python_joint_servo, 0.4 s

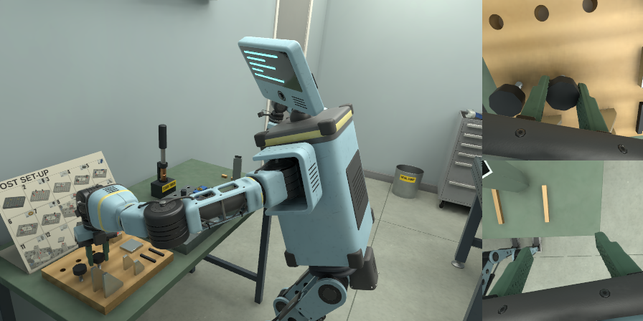R joints 106 94 -71 128 95 -94 26, 346 -436 208, 14 2 -99, 14 -99 0, 81. L joints 92 61 -79 75 82 -83 -11, 530 485 36, 0 1 -100, -42 -91 -1, 34. Torso joints 455. Base. Camera -217 1086 719, 40 -85 -35, -89 -45 6
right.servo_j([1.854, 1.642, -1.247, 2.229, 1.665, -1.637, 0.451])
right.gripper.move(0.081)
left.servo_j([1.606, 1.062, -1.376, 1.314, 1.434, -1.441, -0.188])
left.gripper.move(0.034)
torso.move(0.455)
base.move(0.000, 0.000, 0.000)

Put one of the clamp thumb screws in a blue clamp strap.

left.servo_j([1.632, 1.069, -1.361, 1.328, 1.438, -1.482, -0.184])
left.gripper.move(0.025)
